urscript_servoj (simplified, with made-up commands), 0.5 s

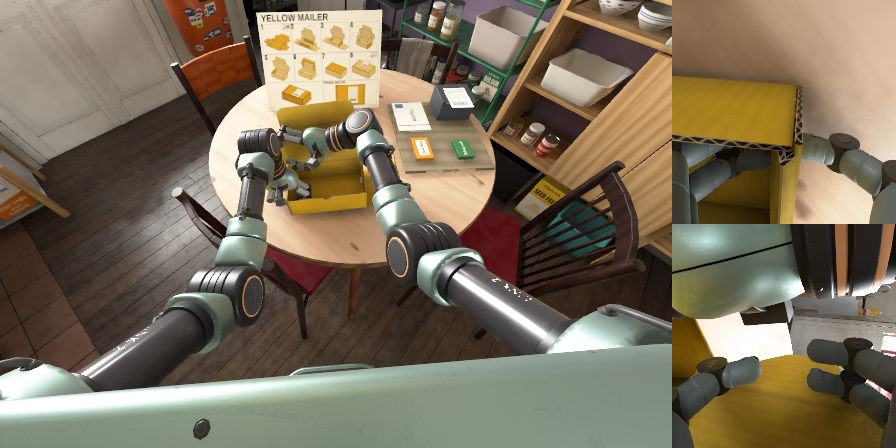R joints 45 -14 50 51 -74 -75, 671 97 896, 19 88 -44, 9 43 90, 30, tips 0 -24 129, 12 23 130, -12 23 130. L joints 36 -14 67 -1 -97 -83, 608 79 770, 7 -19 -98, 2 98 -19, 14, tips 0 16 128, 12 -15 129, -12 -15 130. Torso joints 647. Base. Camera 124 -5 1395, 54 -4 -84, -8 -100 0
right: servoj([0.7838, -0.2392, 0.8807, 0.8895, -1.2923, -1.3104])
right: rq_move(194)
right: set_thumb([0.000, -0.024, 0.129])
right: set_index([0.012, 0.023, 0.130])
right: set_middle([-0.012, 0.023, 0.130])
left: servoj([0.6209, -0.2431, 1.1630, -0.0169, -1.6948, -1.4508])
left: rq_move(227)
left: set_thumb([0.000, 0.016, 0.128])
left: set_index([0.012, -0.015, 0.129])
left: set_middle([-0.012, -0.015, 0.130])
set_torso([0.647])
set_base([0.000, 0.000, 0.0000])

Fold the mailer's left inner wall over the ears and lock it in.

right: servoj([0.7969, -0.2506, 0.6979, 1.0440, -1.1692, -1.4908])
right: set_thumb([0.000, -0.024, 0.130])
left: servoj([0.6204, -0.2397, 1.1560, -0.0122, -1.6895, -1.4510])
left: rq_move(254)
left: set_thumb([0.000, 0.007, 0.125])
left: set_index([0.012, -0.006, 0.124])
left: set_middle([-0.012, -0.004, 0.123])
